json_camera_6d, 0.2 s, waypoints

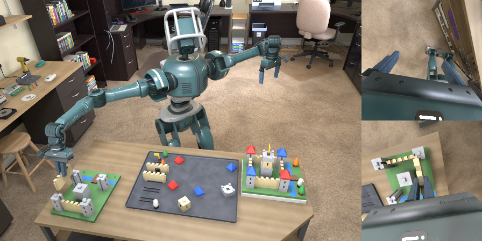R -530 237 1196, -1 94 34, -97 -9 23, 11. L 496 -237 1510, 6 82 57, -83 35 -42, 110. Base. Camera 1006, -5 -82 -57
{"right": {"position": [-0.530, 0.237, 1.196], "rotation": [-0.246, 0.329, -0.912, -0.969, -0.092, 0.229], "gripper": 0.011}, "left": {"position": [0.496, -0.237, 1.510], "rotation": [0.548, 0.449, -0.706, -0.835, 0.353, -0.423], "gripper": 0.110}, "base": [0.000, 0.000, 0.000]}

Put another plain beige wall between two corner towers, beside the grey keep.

{"right": {"position": [-0.532, 0.247, 1.203], "rotation": [-0.253, 0.325, -0.911, -0.967, -0.101, 0.232], "gripper": 0.000}, "left": {"position": [0.496, -0.238, 1.510], "rotation": [0.548, 0.449, -0.706, -0.834, 0.354, -0.423], "gripper": 0.110}, "base": [0.000, 0.000, 0.000]}
